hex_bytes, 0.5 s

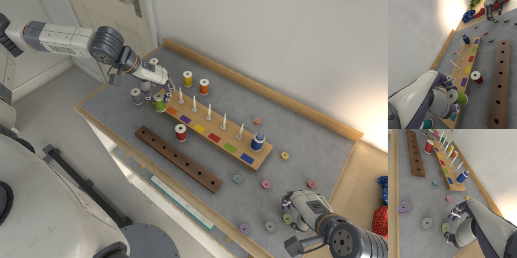R 249 624 147, 0 100 0, -11 0 99, 32, tips 15 23 124, 23 71 125, 7 70 125, -10 40 66, -22 39 60. L -121 536 492, -1 100 0, -99 -1 -15, 29, tips 15 -23 125, 24 -66 126, 6 -67 125, -10 -41 57, -22 -41 52. Camera 672, -1 82 57, 100 2 0

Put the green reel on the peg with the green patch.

8097F7809800800801A9D800800800800800800800800800800800800800800800AA22FB6D580B8097BEDB48008008008008008008008008007F57EE7EC800800800
